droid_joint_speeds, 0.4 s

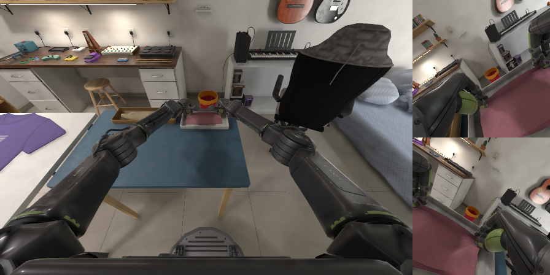R joints 69 8 -76 37 -145 27 -131, 763 -77 808, 33 16 -93, 94 5 34, 0, tips 15 39 125, 22 52 126, 4 50 126, -12 47 122, -28 49 109. L joints 67 11 -71 39 37 -27 42, 762 97 808, 33 -16 -93, -94 7 -34, 0, tips 16 -37 126, 22 -51 126, 4 -52 126, -13 -47 122, -27 -49 109. Torso joints 366. Base. Head 0 49. Camera 103 0 1332, 66 0 -75, 0 -100 0

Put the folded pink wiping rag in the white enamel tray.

[0.00, 0.00, 0.00, 0.00, 0.00, 0.00, 0.00, 0.74, -0.002, -0.058, 0.005, 0.000, 0.055, 0.004, 0.000, 0.046, 0.002, 0.000, 0.043, -0.001, 0.000, 0.050, 0.000, 0.00, 0.00, 0.00, 0.00, 0.00, 0.00, 0.00, 0.75, -0.003, 0.077, 0.013, 0.002, -0.060, 0.006, -0.001, -0.050, 0.005, 0.001, -0.038, -0.001, -0.001, -0.050, 0.000, 0.000, 0.000, 0.000, 0.000, 0.00, 0.00]
